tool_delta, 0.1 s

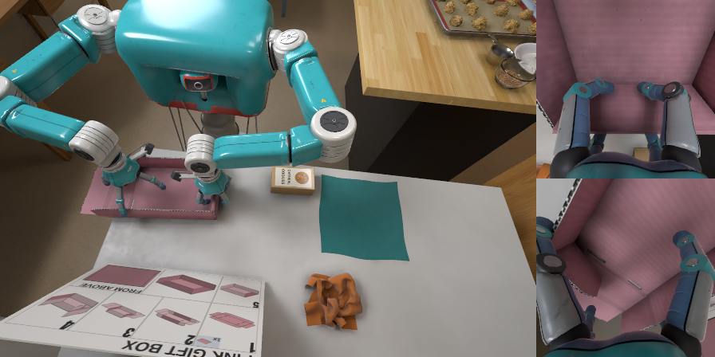R -347 683 326, 1 100 0, -6 0 -100, 126, tips 0 -95 107, 79 0 118, 0 90 112, -79 0 118. L -119 702 313, 2 100 0, -70 2 72, 43, tips 0 30 122, 29 0 121, 0 -27 121, -27 0 121. Base. Camera 1488, 4 88 47, 100 -5 0

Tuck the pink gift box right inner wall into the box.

R500500502500500500500t500506505i500500500m500495503r500500500 L499499500500501500485t500492499i489500498m500509498r509500498 B500500500
